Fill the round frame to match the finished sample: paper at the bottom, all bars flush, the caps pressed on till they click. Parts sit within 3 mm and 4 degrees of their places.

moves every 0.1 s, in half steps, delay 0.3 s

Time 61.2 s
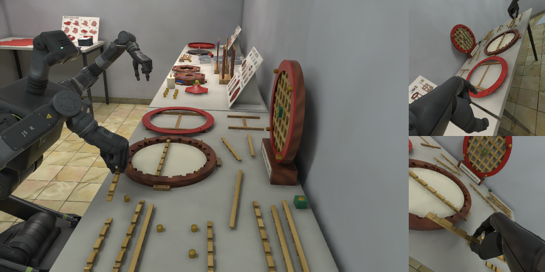C525 R446612442505600500600495502001t515535624i517557626m507545563r490541556l478542551e380588380 L427596628513598488427518566041t515492624i515415626m506456574r490460566l479461560e349604648

R536498623500504500500e609464591
R535508621e600472598
R533518617501502497500e588480602
R526538594501502497500e567496583
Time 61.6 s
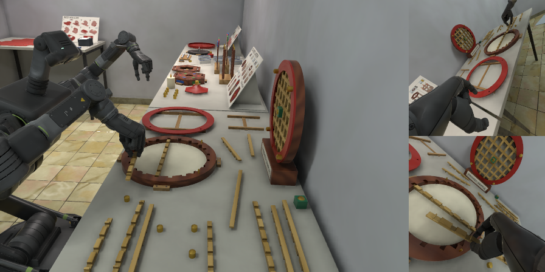C525 R453612466505600500600495499001t515535624i517557626m507545563r490543556l478542551e402581395 L427596628513598488427518566041t515492624i515415626m506456574r490460566l479461560e349604648

R515552557e544518548
R506554522502502499500e521522521
R502538504e511524504
R499516498e504510503
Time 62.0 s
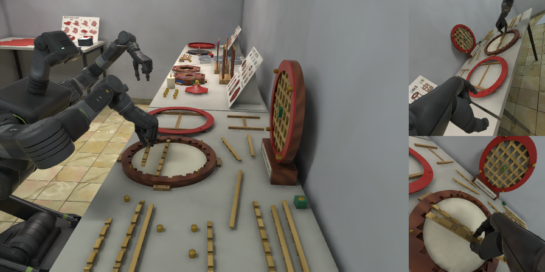C525 R459617487505600499600495497001t515535624i517557626m507545563r490543556l478542551e416579411 L427596628513598488427518566041t515492624i515415626m506456574r490460566l479461560e349604648

hold
hold
hold
hold
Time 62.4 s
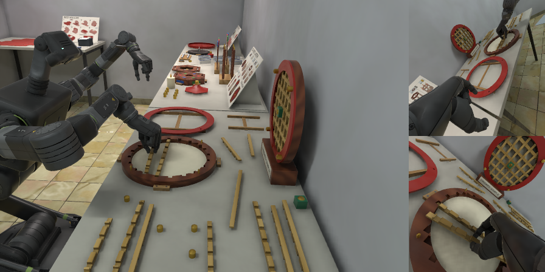C525 R459624489505600500600495497001t515535624i517557626m507545563r490543556l478542551e417582411 L427596628513598488427518566041t515492624i515415626m506456574r490460566l479461560e349604648

hold
R497498499
Rt502510497l501499501
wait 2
Rl501499501
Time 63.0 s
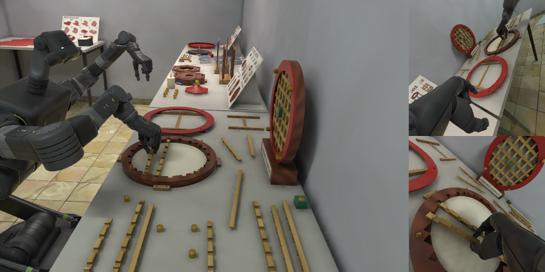C525 R459624489505600500600495497001t515535624i517557626m507545563r490543556l478541551e417582411 L427596628513598488427518566041t515492624i515415626m506456574r490460566l479461560e348604649

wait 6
R499496498498502501500
R498492496498506501500
R498494496498508501500
R498500496
R497506499
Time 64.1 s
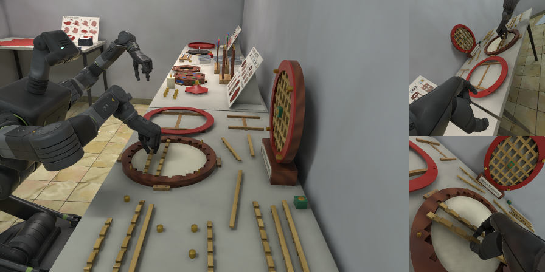C525 R459624489505600499600495496001t515535624i517557626m507545563r490543556l479540552e417581412 L427596628513598488427518566041t515492624i515415626m506456574r490460566l479461560e348604648

hold
R496502500
R499500498
R501502497
